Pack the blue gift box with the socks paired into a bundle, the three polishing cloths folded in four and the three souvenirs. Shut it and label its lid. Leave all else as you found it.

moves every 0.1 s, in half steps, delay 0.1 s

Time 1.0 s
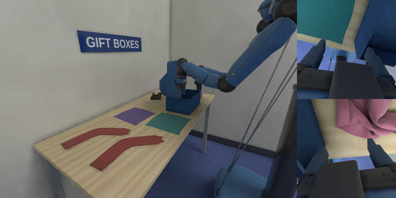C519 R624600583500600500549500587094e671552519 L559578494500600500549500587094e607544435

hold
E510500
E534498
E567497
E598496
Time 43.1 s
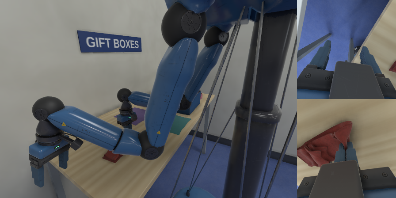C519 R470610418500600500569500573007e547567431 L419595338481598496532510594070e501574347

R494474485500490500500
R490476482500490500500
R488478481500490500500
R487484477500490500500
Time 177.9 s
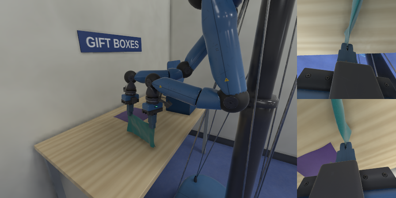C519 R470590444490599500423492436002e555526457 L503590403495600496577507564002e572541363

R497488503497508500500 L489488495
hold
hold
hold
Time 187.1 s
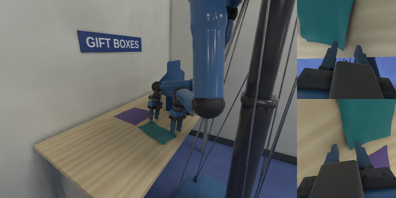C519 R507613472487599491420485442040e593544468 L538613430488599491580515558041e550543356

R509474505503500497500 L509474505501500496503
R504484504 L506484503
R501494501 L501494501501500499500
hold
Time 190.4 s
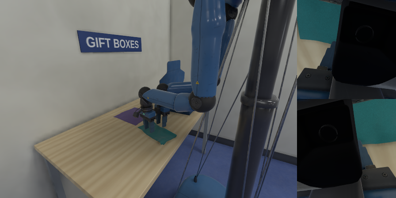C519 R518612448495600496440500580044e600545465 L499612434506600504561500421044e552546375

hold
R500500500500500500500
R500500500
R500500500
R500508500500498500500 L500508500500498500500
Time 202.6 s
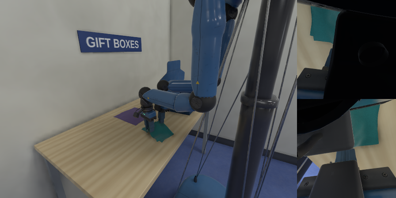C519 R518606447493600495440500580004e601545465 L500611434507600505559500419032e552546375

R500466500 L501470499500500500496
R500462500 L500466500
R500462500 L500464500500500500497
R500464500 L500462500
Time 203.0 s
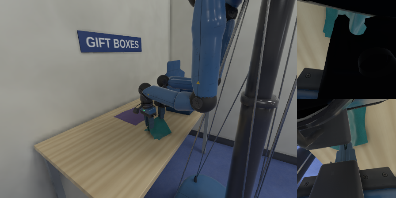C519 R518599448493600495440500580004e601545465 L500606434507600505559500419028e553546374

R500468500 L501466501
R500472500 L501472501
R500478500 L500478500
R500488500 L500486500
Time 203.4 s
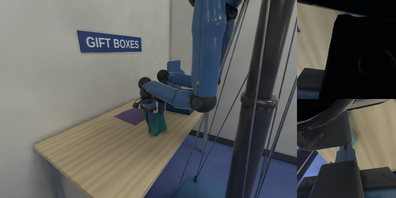C519 R519591448493600495440500580004e600545465 L500598434507600506559501419025e552546374

L500496500
hold
hold
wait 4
R500508500 L500506500
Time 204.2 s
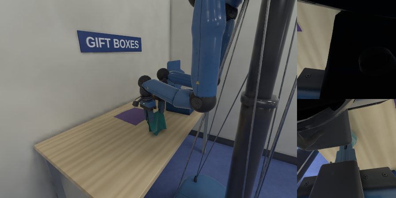C519 R518590448493600495440500580004e600545465 L500596434507600505559500419025e552546374

R500518500 L500514500500500500503
R500526500 L500520500
R499528499 L500522500500500500505
R500528500 L500522500
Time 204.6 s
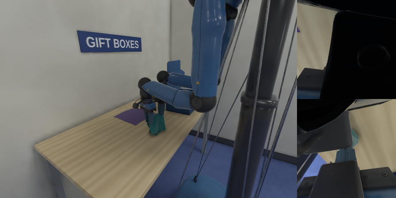C519 R518593448493600495441500580004e600545465 L500599434507600505559500419028e552546374

R500528500 L501522499
R500528500 L501520499
R503526500 L500518500500500500504
R501522501 L499516501
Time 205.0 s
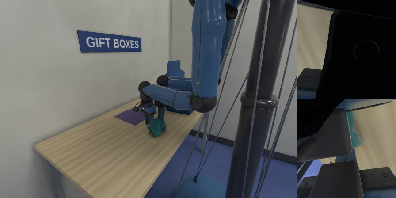C519 R518600447493600495441500580004e601545465 L500604434507600505559500419030e553546374

R500516500 L500512500
R500508500 L500506500
hold
hold
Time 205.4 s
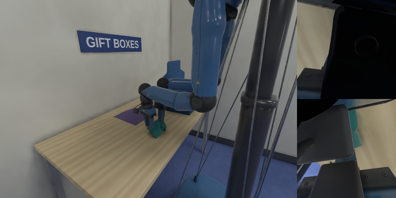C519 R518604448493600495440500580004e601545465 L500607434507600505559500419034e552546374

hold
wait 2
R506492506 L496486496500500500508
R514486511 L493474493500500500516
R519486515 L490472490
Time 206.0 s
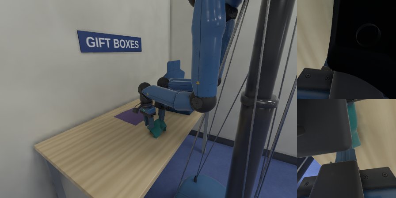C519 R519602448493600495441500580004e602545465 L499605434507600505559500419034e552546374

R520490516 L488474489500500500509
R523496519 L483478486499496501500
R526506519 L478486482497492503500
R527514521 L474490475497492503500
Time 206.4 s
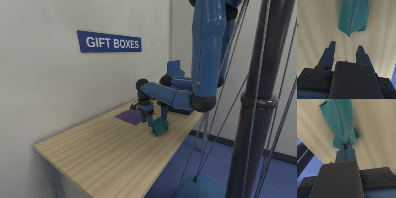C519 R524601452493600495441500580004e606546466 L496600431506600505561500421049e552546375

R529518519 L470490471497492503500
R530522520 L468492470496492502500
R532524522 L467492468496492502497
R532528525 L465492467497492503500
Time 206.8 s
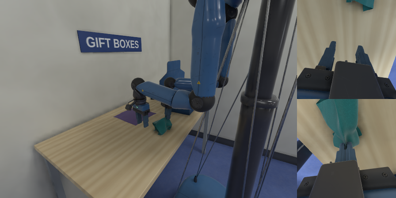C519 R531605457493600495440500580004e613546467 L489598425504600503566499425046e552546376

R533532526 L464494468496492504500
R535536527 L465496470496492504500
R533536526 L470496471497492503500
R529528522 L475496477497492503500
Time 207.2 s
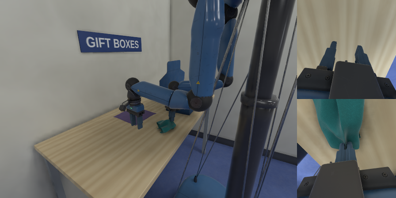C519 R538613462493600495441500580004e621545467 L482597418502600501570500429046e550546377

R523520516500500500514 L481496482497494503497
R513510510 L488496489497496503497
R509502505501500501532 L497498497499498501497
R506498503
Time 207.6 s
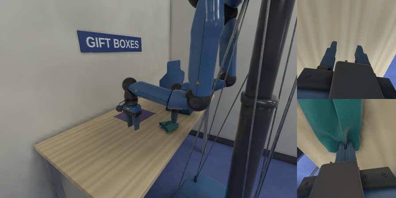C519 R542616465493600494440501580004e625545466 L478596414500600500573500432045e549546378

R504494504500500500529
R503480508
R505462515500500500503
R508444521
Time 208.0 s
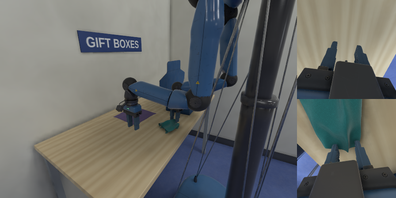C519 R543613467493600495440500580041e626544466 L478596415500600500573500432043e549546378

R509434522501500499503
R508436521
R506446520
R503470511
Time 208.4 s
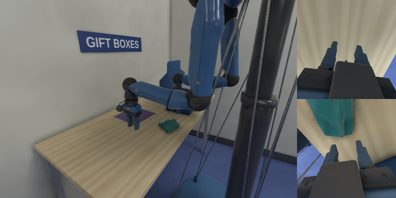C519 R545601471493600495440500580044e628544464 L478596415500600500573500432043e549546378

R500490503
hold
hold
L517506508500504500500
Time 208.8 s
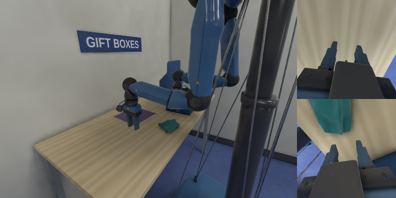C519 R545597473493600495440500580044e628544464 L478596415500600500573500432043e549546378

L539512517501508499500
L550514523501510499500
L556516525501510499500
L559516528501508499500
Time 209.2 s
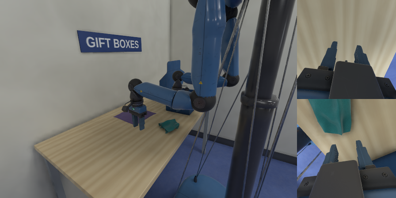C519 R545597473493600495440500580044e628544464 L487599419501600500569500428043e553546376

L559518528501508499500
L562520528501510499500
L564520531501510499500
L566518529501508499500
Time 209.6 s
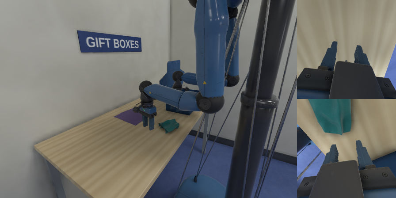C519 R545597473493600495440500580044e628544464 L500603425501600500564499423043e557545370

L563518530501508499497
L559518528501508499497
L554518527501510499500
L552516524501510499500
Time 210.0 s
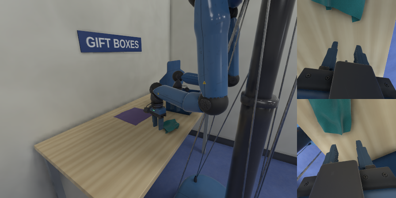C519 R545597473493600495440500580044e628544464 L514607431502600501559500419040e558544365

L547514520503508497500
L539512517503508497500
L530508515501508499500
L517504511501506499500
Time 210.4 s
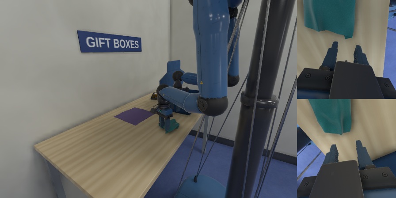C519 R545597473493600495440500580044e628544464 L523610435503600501553500415040e556544363

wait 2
L500498500500500500500
hold
L501502499500500500497
L503510497500494500500
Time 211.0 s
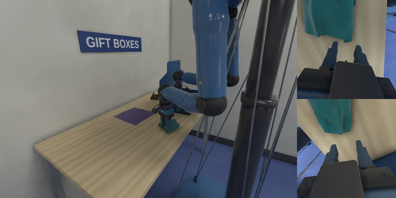C519 R545597473493600495440500580044e628544464 L525610436503600502551500414040e556544363

L507518496499490501493
L508524497499488501500
L508526497499488501497
L507524496499488501500
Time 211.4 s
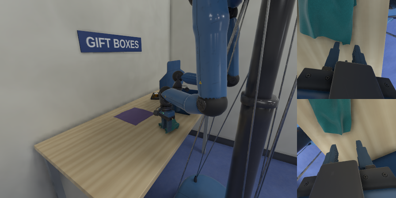C519 R545597473493600495440500580044e628544464 L526614436502600501557500418033e555544362

L504520498500490503500
L503516500501494501500
L501512499
L500508500
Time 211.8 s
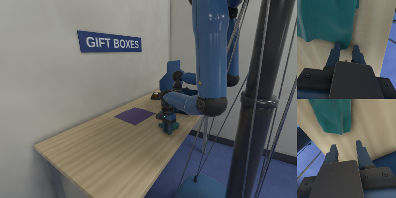C519 R545597473493600495440500580044e628544464 L527619435501600501563500422030e555544362

L500506500
hold
hold
L500504500499500499495
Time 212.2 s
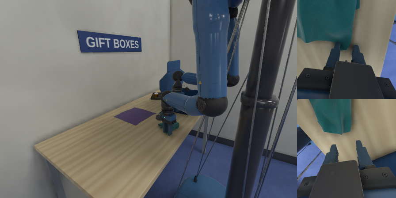C519 R545597473493600495440500580044e628544464 L527619435501600502563501422030e555544361

hold
R500500500
hold
hold
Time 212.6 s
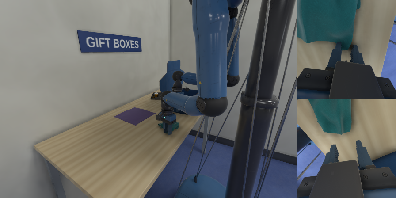C519 R545597473493600495440500580044e628544464 L527619435502600502563501422025e555544362

hold
L500504497497500500494
hold
hold
hold
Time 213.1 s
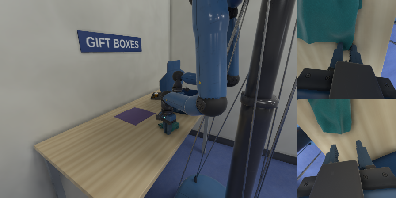C519 R545597473493600495440500580044e628544464 L527619436501600502563500422019e555544362

L500504497500500500494
hold
hold
hold
L503504497497500500493
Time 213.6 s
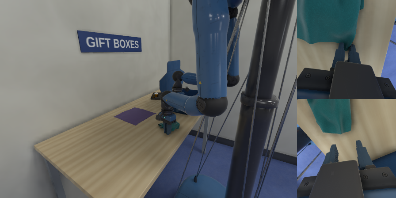C519 R545597473493600495440500580044e628544464 L527619436501600502563501422013e555544362

L503504497497500500493
L500504497499500499495
hold
hold
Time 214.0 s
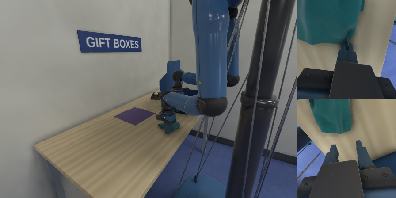C519 R545597473493600495440500580044e628544464 L527619435501600502563500422003e555544362

hold
hold
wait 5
L498492493
L496482490
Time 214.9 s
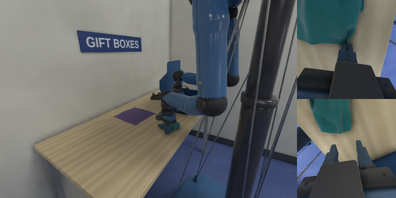C519 R545597473493600495440500580044e628544464 L527619435502600502563500422002e555544362

L493476487
L493476485
L490482479500496500500
L482488472500492500500
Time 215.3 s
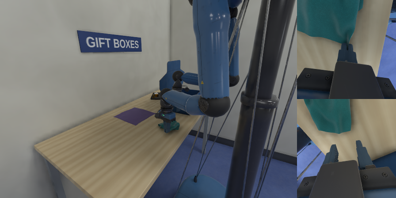C519 R545597473493600495440500580044e628544464 L526615433502600502563500422002e557544360

L475490462500490500500
L471490455501488499500
L466490451501488499500
L466492449500490500500
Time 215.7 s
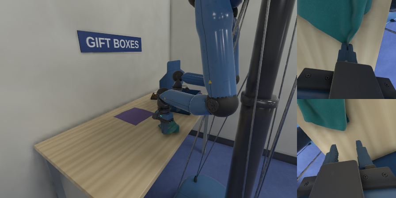C519 R545597473493600495440500580044e628544464 L521612425503600503569500427002e562542357

L466494451500490500500
L469494454500488500500
L472496460500488500500
L478496471500490500500
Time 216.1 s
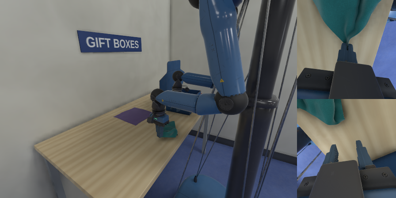C519 R545597473493600495440500580044e628544464 L514611415504600504574500432002e570541359

L488498483500494500500
hold
hold
hold
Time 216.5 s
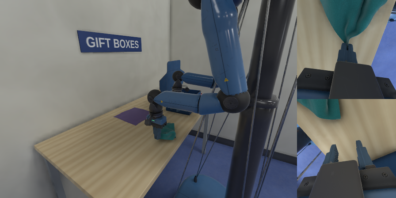C519 R545597473493600495440500580044e628544464 L510610410503600504578500437002e572541361

hold
L487482507497500509500
L475464512498498517500
L469456515498498520500
L468452516496500518500
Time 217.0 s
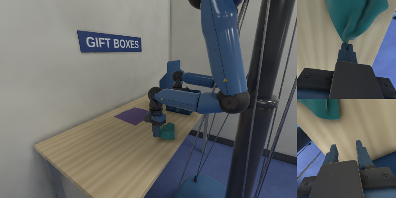C519 R545597473493600495440500580044e628544464 L508606411497600503578504437002e571541360

L465450519496500518500
L464448518498500520500
L464446518498500520500
L466446518496500518500
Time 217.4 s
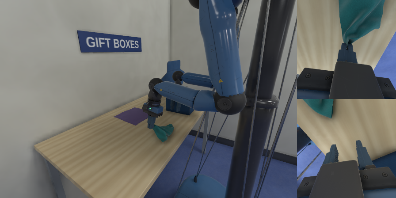C519 R545597473493600495440500580044e628544464 L500595415483598501576514437002e568542359

L468444519498498517500
L467440521500498517500
L465438522500500517500
L465434522499500518500
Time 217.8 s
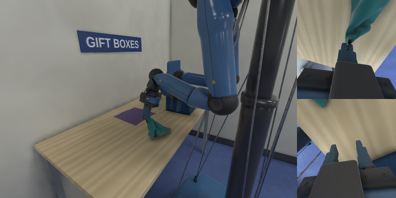C519 R545597473493600495440500580044e628544464 L493583420469595500574524437002e563543362

L467432523499500518500
L467430523500500517500
L465428525500500517500
L467428526499500518500
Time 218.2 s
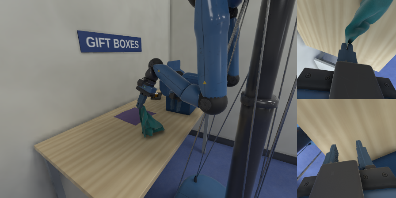C519 R545597473493600495440500580044e628544464 L485568425457590499570533437002e557545367

L468430525499500518500
L469432523500500517500
L471434522500500517500
L471438522499500518500
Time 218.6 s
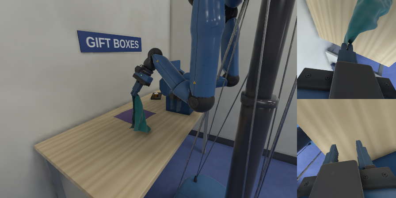C519 R545597473493600495440500580044e628544464 L478552430446584499566542437002e550546376

L474442519498500517500
L476448516500500517500
L481456515500500517500
L483464512500500517500
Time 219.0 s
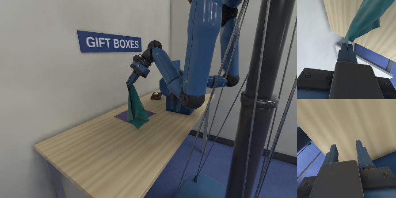C519 R545597473493600495440500580044e628544464 L473540435435576499560550437002e545546384

L490478507500500511500
hold
hold
hold
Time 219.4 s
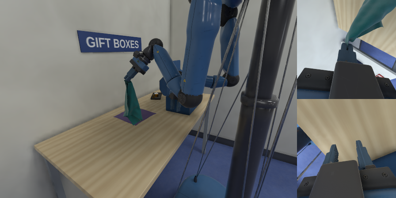C519 R545597473493600495440500580044e628544464 L470535436429571499556554437002e544545386

hold
hold
hold
hold
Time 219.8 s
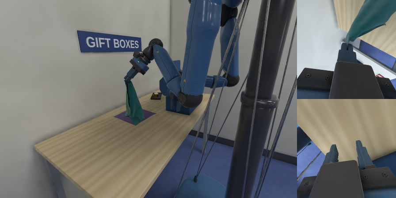C519 R545597473493600495440500580044e628544464 L470535436429571499556554437002e544545386

hold
hold
hold
hold
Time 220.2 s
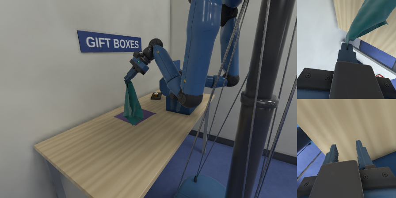C519 R545597473493600495440500580044e628544464 L470535436429571499556554437002e544545386

hold
hold
hold
hold
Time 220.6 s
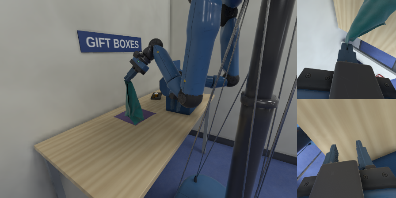C519 R545597473493600495440500580044e628544464 L470535436429571499556554437002e544545386

hold
hold
hold
hold
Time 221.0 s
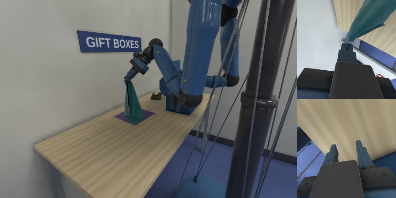C519 R545597473493600495440500580044e628544464 L470535436429571499556554437002e544545386

hold
hold
hold
hold
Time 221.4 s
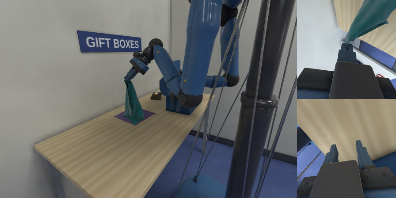C519 R545597473493600495440500580044e628544464 L470535436429571499556554437002e544545386

hold
hold
hold
hold
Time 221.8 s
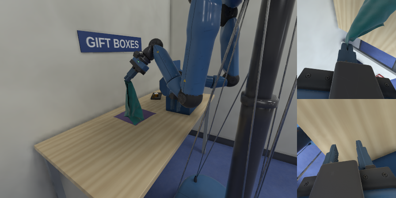C519 R545597473493600495440500580044e628544464 L470535436429571499556554437002e544545386

hold
hold
hold
hold
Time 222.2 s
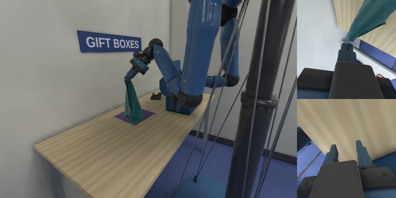C519 R545597473493600495440500580044e628544464 L470535436429571499556554437002e544545386

hold
hold
hold
hold
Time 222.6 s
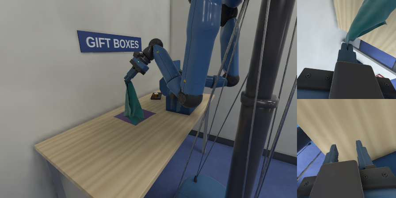C519 R545597473493600495440500580044e628544464 L470535436429571499556554437002e544545386

hold
hold
hold
hold
hold
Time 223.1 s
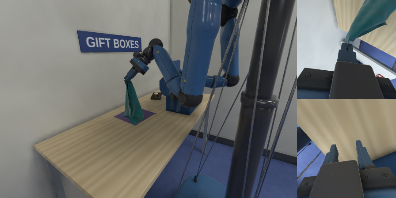C519 R545597473493600495440500580044e628544464 L470535436429571499556554437002e544545386

hold
hold
hold
hold
hold
